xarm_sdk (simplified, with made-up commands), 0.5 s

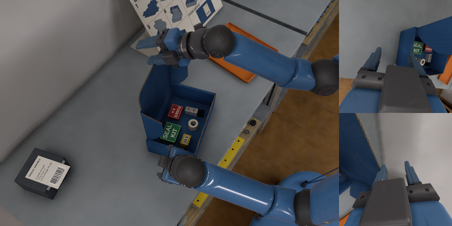R 700 225 1125, 82 33 -47, 43 18 88, 50. L 519 358 874, 54 -16 -83, 33 -86 38, 76. Base. Camera 205 636 1818, 38 -37 -85, -74 -67 -4
right.set_servo_cartesian([699.5, 225.4, 1125.5, 117.9, -0.1, 112.2])
right.set_gripper_position(454)
left.set_servo_cartesian([519.4, 357.9, 873.5, 155.1, -24.5, 32.0])
left.set_gripper_position(687)
base.move(0.0, 0.0, 0.0)

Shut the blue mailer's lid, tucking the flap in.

right.set_servo_cartesian([689.5, 221.6, 1112.6, 118.1, 0.0, 112.3])
left.set_servo_cartesian([517.1, 357.2, 855.5, 158.1, -23.5, 30.7])
left.set_gripper_position(673)
base.move(-0.2, 0.0, 0.0)
